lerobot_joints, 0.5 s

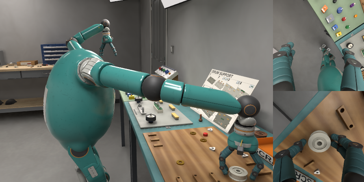R joints 56 77 -56 34 -83 82 15, 409 -702 18, -2 1 -100, -67 74 2, 66, tips 0 -42 146, 12 41 146, -12 41 146. L joints 103 124 -68 101 -68 114 -44, 249 542 348, 5 2 -100, 65 -76 2, 126, tips 0 75 145, 12 -74 147, -12 -74 147. Torso joints 483. Base. Camera -123 -1192 469, 32 92 -24, 94 -34 -2
{"right_j1.pos": 55.8, "right_j2.pos": 77.4, "right_j3.pos": -55.9, "right_j4.pos": 33.8, "right_j5.pos": -82.9, "right_j6.pos": 81.6, "right_j7.pos": 15.3, "right_grip.pos": 52, "right_thumb_x.pos": 0.0, "right_thumb_y.pos": -42.1, "right_thumb_z.pos": 145.6, "right_index_x.pos": 11.5, "right_index_y.pos": 40.7, "right_index_z.pos": 146.4, "right_middle_x.pos": -11.5, "right_middle_y.pos": 40.9, "right_middle_z.pos": 146.1, "left_j1.pos": 102.9, "left_j2.pos": 124.0, "left_j3.pos": -67.6, "left_j4.pos": 101.3, "left_j5.pos": -68.2, "left_j6.pos": 113.7, "left_j7.pos": -44.1, "left_grip.pos": 100, "left_thumb_x.pos": 0.0, "left_thumb_y.pos": 75.1, "left_thumb_z.pos": 145.4, "left_index_x.pos": 11.5, "left_index_y.pos": -74.0, "left_index_z.pos": 146.6, "left_middle_x.pos": -11.5, "left_middle_y.pos": -74.0, "left_middle_z.pos": 146.6, "t1.pos": 482.5, "forward.pos": 0.0, "left.pos": 0.0, "turn_left.pos": 0.0}

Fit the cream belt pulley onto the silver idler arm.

{"right_j1.pos": 55.7, "right_j2.pos": 77.3, "right_j3.pos": -55.9, "right_j4.pos": 33.8, "right_j5.pos": -83.0, "right_j6.pos": 81.4, "right_j7.pos": 15.4, "right_grip.pos": 29, "right_thumb_x.pos": 0.0, "right_thumb_y.pos": -31.4, "right_thumb_z.pos": 145.1, "right_index_x.pos": 11.5, "right_index_y.pos": 30.6, "right_index_z.pos": 146.4, "right_middle_x.pos": -11.5, "right_middle_y.pos": 30.8, "right_middle_z.pos": 146.1, "left_j1.pos": 102.9, "left_j2.pos": 124.0, "left_j3.pos": -67.6, "left_j4.pos": 101.3, "left_j5.pos": -68.2, "left_j6.pos": 113.7, "left_j7.pos": -44.1, "left_grip.pos": 100, "left_thumb_x.pos": 0.0, "left_thumb_y.pos": 75.1, "left_thumb_z.pos": 145.4, "left_index_x.pos": 11.5, "left_index_y.pos": -74.0, "left_index_z.pos": 146.6, "left_middle_x.pos": -11.5, "left_middle_y.pos": -74.0, "left_middle_z.pos": 146.6, "t1.pos": 482.5, "forward.pos": -0.1, "left.pos": 0.0, "turn_left.pos": 0.0}
